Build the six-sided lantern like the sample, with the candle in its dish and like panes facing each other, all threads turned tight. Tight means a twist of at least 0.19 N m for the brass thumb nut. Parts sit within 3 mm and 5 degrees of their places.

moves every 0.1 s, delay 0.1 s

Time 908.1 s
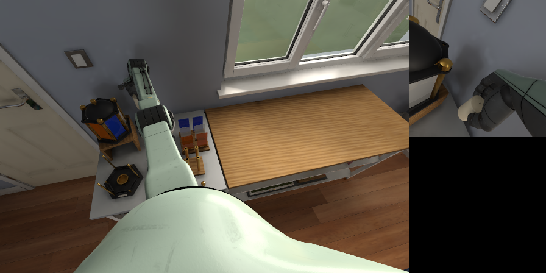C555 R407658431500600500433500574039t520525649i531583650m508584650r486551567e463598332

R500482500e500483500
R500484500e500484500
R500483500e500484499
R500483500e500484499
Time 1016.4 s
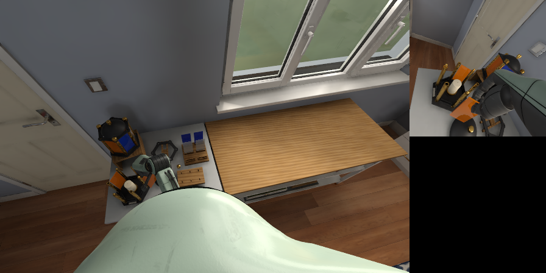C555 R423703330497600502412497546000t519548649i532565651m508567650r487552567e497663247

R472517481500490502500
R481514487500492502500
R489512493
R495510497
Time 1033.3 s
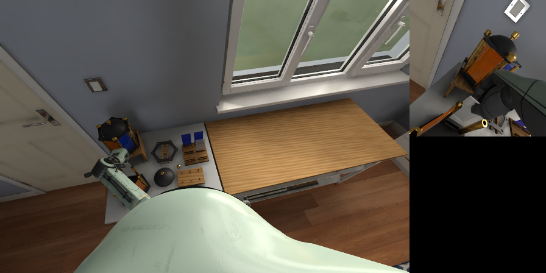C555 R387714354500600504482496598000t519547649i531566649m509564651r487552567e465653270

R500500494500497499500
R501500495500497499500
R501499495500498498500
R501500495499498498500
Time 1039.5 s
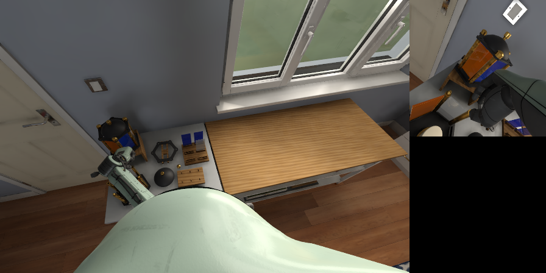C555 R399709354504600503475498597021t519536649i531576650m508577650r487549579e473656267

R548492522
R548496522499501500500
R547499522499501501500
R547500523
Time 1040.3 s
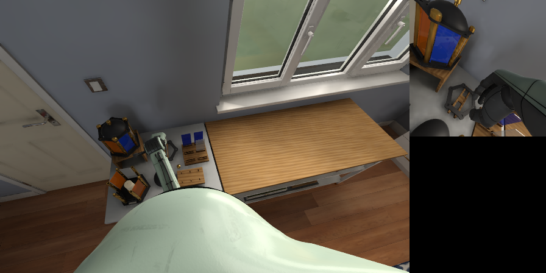C555 R441705373502600502477499597022t519536649i531576650m508577650r487549579e488659267

R548500522500501500500
R548500522499501500500
R548500523
R547500523
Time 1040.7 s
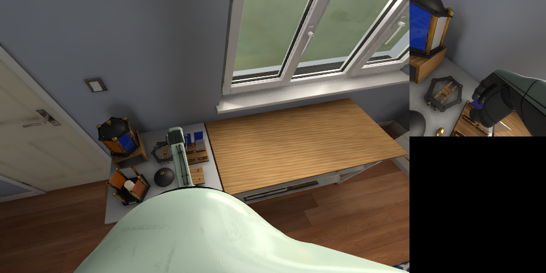C555 R465705384501600500477500597022t519536649i531576650m508577650r487549579e494658273

R547500522500501500500
R548500522
R543501520
R535502516500500500500
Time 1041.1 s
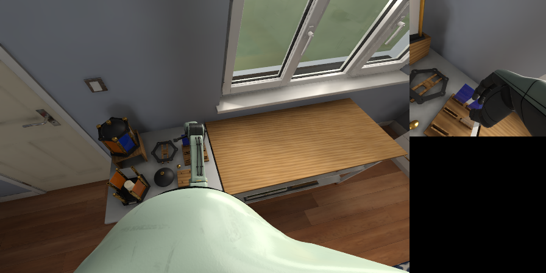C555 R483706393501600500478500598022t519536649i531576650m508577650r487549579e498656279

R524506512
R513512507
R506513503
R502510500
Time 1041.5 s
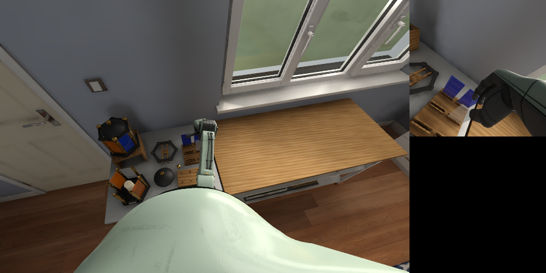C555 R495709398500600500478500598022t519536649i531576650m508577650r487549579e501654284

R500505499
hold
hold
R500501500
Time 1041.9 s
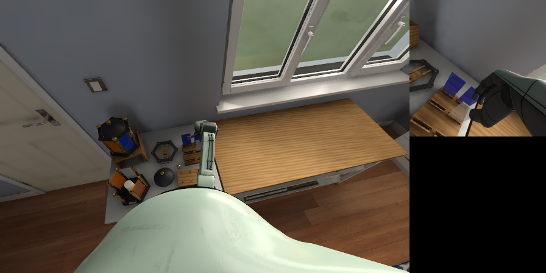C555 R495711398501600500478500598022t519536649i531576650m508577650r487549579e501654284

R499505500
R499510500
R500516499
R500519500
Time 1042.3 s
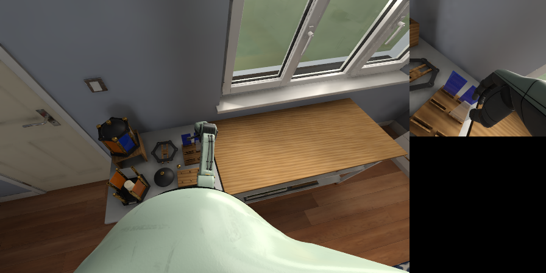C555 R495715398501600500478500598022t519536649i531576650m508577650r487549579e501654284

R500517500
R500511500
hold
hold
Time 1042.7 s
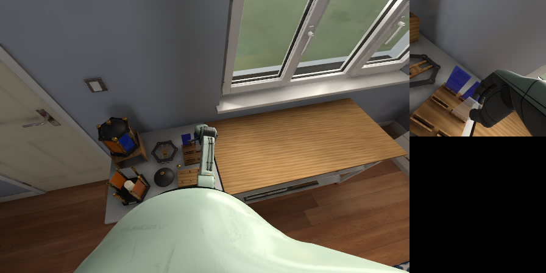C555 R495721398500600500478500598022t519536649i531576650m508577650r487549579e501654284

Rt500502500i500498500m500497500
Rt500505500i500494500m500494500
hold
Rt500504500i500494500m500494500
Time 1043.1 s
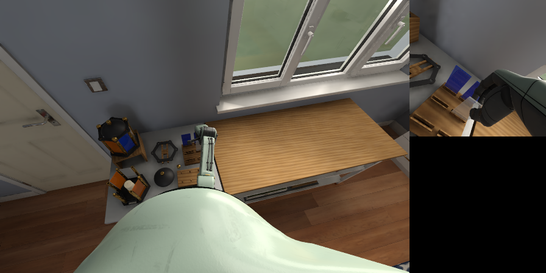C555 R495721398501600500478500598015t520539649i531573650m508573650r487549579e501654284

Rt500504500i500494500m500494500
Rt500504500i500494500m500494500
Rt500504500i500494499m500494499
Rt500504500i500495499m500495499
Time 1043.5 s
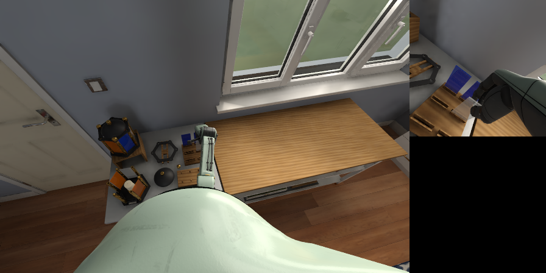C555 R495721398501600500478500598002t520544649i531565650m508565650r487549579e501654284

Rt500501499i500498499m500498499
Rt500507498i499497499m499497499r500500499
Rt501511496i498495498m499496497r500500496
Rt501513496m499495497
R500499500i499494498m500494497r500500496
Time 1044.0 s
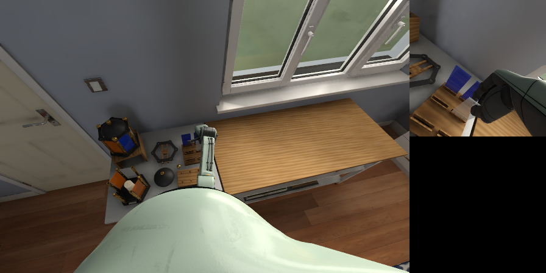C555 R495721398501600500478500598000t519544648i531564650m508564650r487549578e501654284

R500494500r500500497
R499488499r500500497
R496481496i498494498r500501497
R491476492
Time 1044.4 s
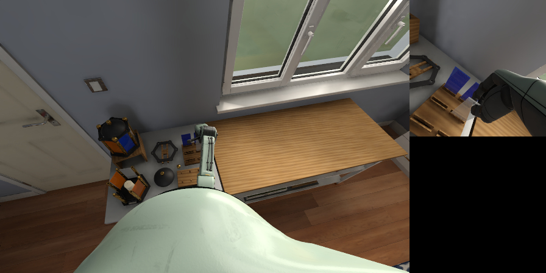C555 R495718398501600500478500598000t520545648i531563650m509564650r487549573e501654284

R483474484r500501497
R475475477500501500500
R469474472r500501497
R467472470
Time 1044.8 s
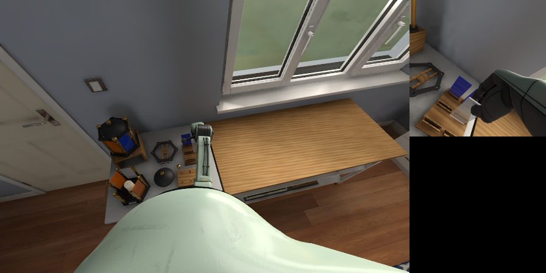C555 R488708391501600501479499598000t520545648i530563650m509564650r487550570e499657277

R466472469
R466473469
R466472470500501501500
R466472470
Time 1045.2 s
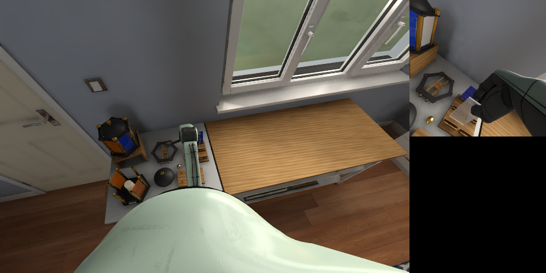C555 R473695378501600501479499598000t520545648i530563650m509564650r487551568e496660267

R466472469
R466472469
R465474469
R464478468500500500500
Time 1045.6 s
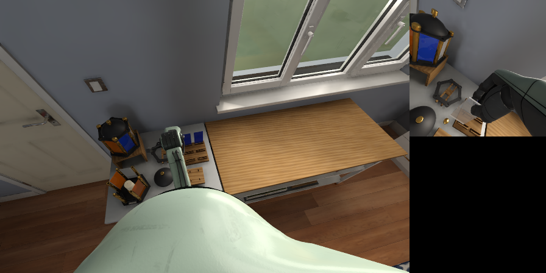C555 R456681363500600502480498598000t520545648i530563650m509564650r487551568e493661260

R462487467
R461495465499501501500
R460499464
R460499464500500500500
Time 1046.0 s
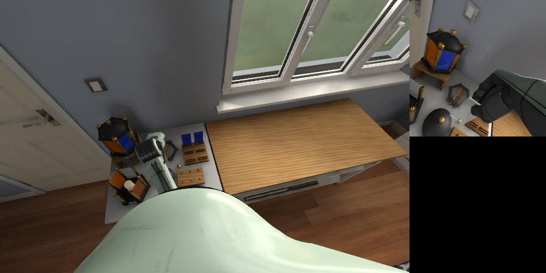C555 R442677350500600502481498598000t520545648i530563650m509564650r487551568e492662256

R460500464500500500500
R460500464
R460500464500500501500
R461500464
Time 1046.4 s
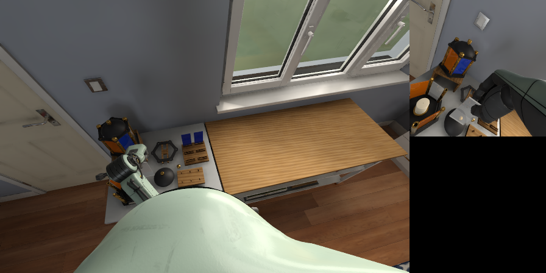C555 R424676334500600503482497598000t520545648i530563650m509564650r487551568e489662253

R461500464
R461500465
R464501468499501500500
R469502472
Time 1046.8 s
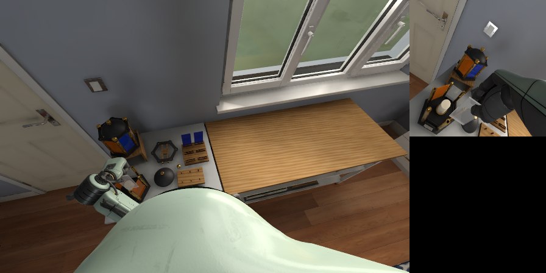C555 R406677318500600504482496598000t520545648i530563650m509564650r487551568e483661252

R478510480500500501500
R486519488
R495532494
R499542498
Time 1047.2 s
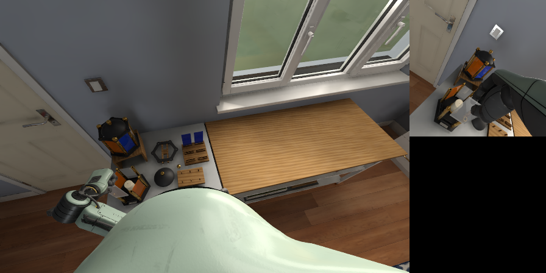C555 R396681309500600504483496598000t520545648i530563650m509564650r487551568e480660251

R500548500
R501547500500501500500
R501538500
R501528500501500501500
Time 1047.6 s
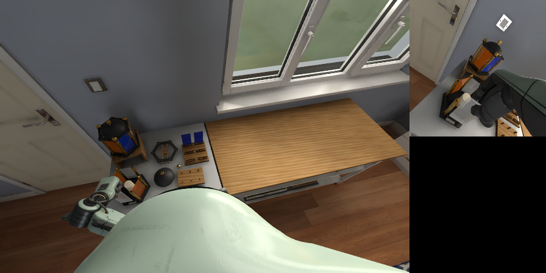C555 R395701308500600504484496599000t520545648i530563650m509564650r487551568e484661249

R501519500
R501512500
R500509500
R500508500
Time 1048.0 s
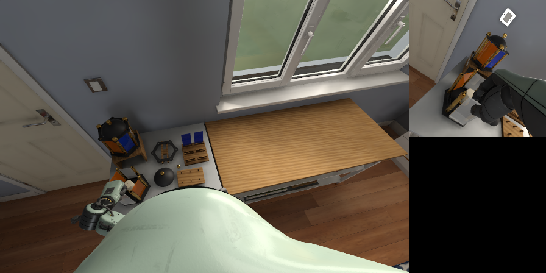C555 R396711308499600505484495599000t520545648i530563650m509564650r487551568e486662248

R500507500
R500504500
hold
R500501500
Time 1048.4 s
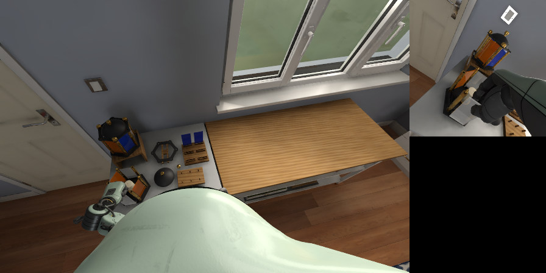C555 R396714308499600505484495599000t520545648i530563650m509564650r487551568e487662248

hold
hold
hold
R500499501
R500499503
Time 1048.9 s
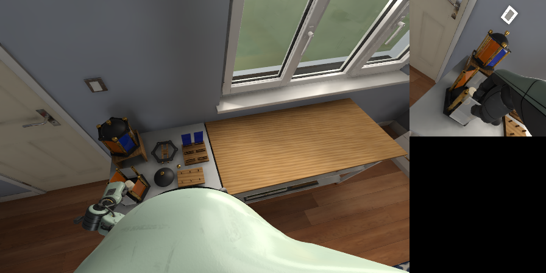C555 R396714308499600505484495599000t520545648i530563650m509564650r487551568e486662248

R500500504
R500500505500499500500
R499499505501499501500
R499499505501499501500
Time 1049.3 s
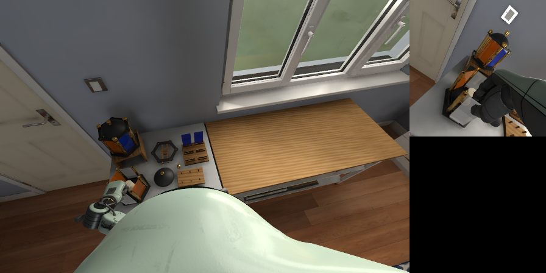C555 R395714310499600505483495598000t520545648i530563650m509564650r487551568e486662249

R500500505
R499500506501499501500
R499500505
R500501505
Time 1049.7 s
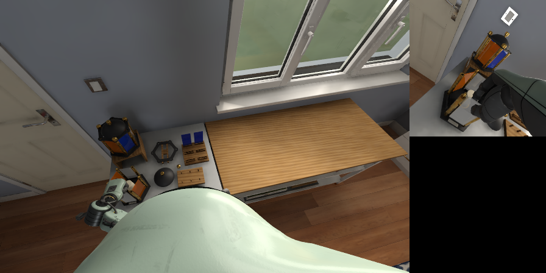C555 R395714313498600506482494598000t520545648i530563650m509564650r487551568e486662249

R499502504
R499504503501499500500
R500505502
R501505501
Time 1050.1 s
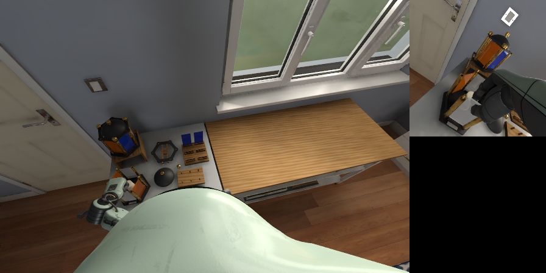C555 R394715314498600507481493598000t520545648i530563650m509564650r487551568e486662249

R500505500t502512496i499495498r500501499
R500505500
R500505500
R500505500
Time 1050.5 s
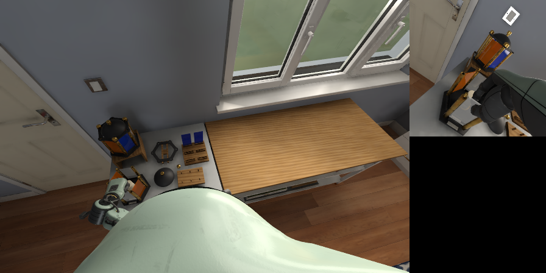C555 R395718315498600507481493598000t520545648i531564650m509564650r487552567e486662249

R500505500
R500504500
R500504500
R501504500
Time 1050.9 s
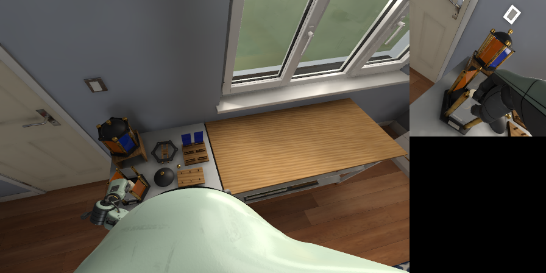C555 R395720315498600507481493598000t520545648i531564650m509564650r487552567e486662249

hold
hold
hold
Rt501509497i499496498m499496498
Rt501506498i500497499m499497499
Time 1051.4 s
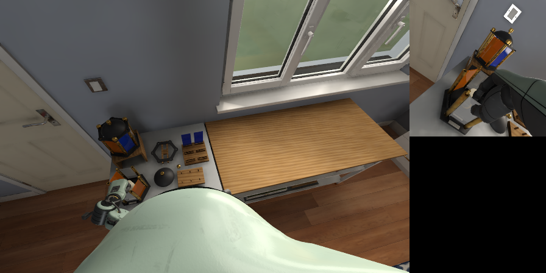C555 R395721315498600507481493598000t520545648i531564650m509564650r487552567e486662249

R500500500t501505499m499498499r500499501
Rt501504499i500498499r500499502
R500501500t500503499i499498499m500498499r500499504
Rt500503499r500499504
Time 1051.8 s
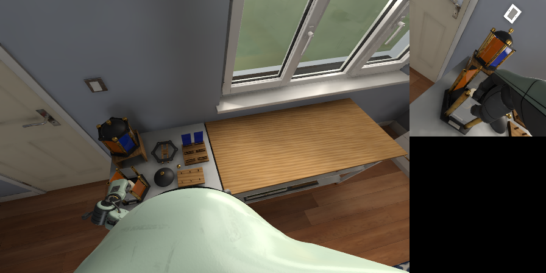C555 R395721315498600507481493598000t520545648i531564650m508564650r487551568e486662249

Rt500502500m500499500r500499504
Rr500499503
Rt500502500i500499500r500499503
Rr500499503
